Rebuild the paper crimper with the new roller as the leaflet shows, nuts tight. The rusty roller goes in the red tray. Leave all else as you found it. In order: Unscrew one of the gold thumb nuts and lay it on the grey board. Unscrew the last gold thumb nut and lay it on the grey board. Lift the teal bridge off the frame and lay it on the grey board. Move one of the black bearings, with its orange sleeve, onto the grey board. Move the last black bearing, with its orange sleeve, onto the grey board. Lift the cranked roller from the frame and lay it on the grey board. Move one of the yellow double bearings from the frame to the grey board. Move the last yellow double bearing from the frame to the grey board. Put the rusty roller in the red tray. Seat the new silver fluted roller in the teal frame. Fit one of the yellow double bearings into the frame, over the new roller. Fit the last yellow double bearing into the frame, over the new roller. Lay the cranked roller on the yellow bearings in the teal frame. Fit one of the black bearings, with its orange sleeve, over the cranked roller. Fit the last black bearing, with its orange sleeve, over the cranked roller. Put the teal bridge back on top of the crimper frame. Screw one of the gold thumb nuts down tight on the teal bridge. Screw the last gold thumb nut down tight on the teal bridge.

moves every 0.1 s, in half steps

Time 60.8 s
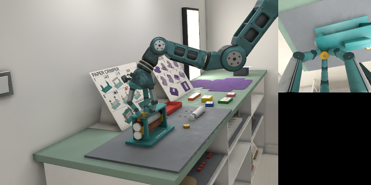C511 R505567512500600500595500532025t500478652i518510653m482510653e586524517

R500500502500390500500t500517493i484491491m517490490
R498500502498388500500t500526487i474485482m527484481
R498498502498386500500t500528485i471483479m528483479
R498498500498386500500
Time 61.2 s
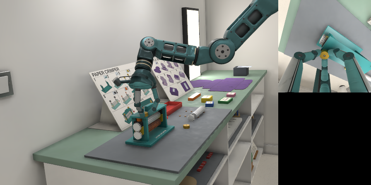C511 R505567513500600500535500594020t500480652i517510652m486508651e578517522

R496498499500386500500t500526485m527484480
R498498500500394500500t500520490i478487486m521488487
R498498498500430500500t500507497i492495496m508495496
R498498498500476500500t500499500i501500500m499500500
